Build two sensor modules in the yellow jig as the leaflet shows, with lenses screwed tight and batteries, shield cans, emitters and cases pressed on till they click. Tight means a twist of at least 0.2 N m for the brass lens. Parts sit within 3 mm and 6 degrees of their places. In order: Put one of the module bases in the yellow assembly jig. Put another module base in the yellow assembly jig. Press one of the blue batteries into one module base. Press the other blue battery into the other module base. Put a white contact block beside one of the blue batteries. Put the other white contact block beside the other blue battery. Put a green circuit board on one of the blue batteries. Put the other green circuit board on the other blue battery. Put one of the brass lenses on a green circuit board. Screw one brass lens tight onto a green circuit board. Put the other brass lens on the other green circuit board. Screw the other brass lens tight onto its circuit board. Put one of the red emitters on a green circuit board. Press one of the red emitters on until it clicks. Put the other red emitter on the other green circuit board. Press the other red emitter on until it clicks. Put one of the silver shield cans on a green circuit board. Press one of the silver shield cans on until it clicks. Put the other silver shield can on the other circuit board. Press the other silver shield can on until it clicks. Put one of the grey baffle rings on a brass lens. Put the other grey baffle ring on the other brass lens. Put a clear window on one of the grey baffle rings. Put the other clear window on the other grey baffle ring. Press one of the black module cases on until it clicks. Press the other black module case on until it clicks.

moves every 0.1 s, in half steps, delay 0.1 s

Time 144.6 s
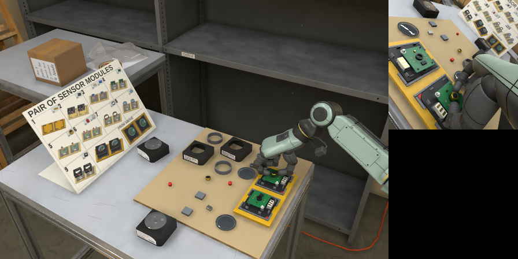C535 R553695466500600500401500514012t518533629i524577631m508552580r486550571e631651394

R498498500500422500500m500500507r501499506
R500498498498426499500t502502500r501499505
R500496498498442499500m500500504
R498494500498462500500
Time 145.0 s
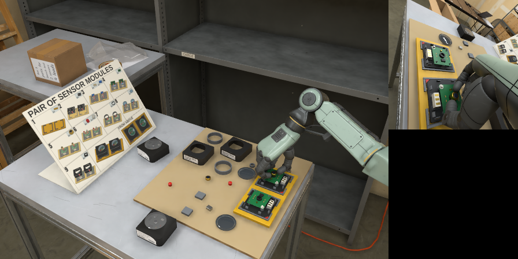C535 R553694465500600501409500459011t523535629i523577631m508552588r487549579e624648408

R498496500498482499500t499502499
hold
Rt496503499i500499499
R498500499500500500500
